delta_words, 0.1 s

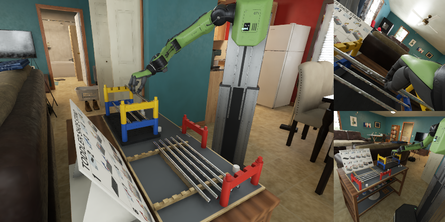R -166 233 943, -27 95 -14, -83 -30 -47, 7, tips 14 34 126, 20 56 127, 4 56 125, -10 40 66. Base. Camera 441, 1 34 94, 100 -3 0

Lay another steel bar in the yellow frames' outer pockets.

R left 1 down 7 away 1 tipnear 1 tipright 1 close 7t500514496i500493497m500493497r500500499 B500500500
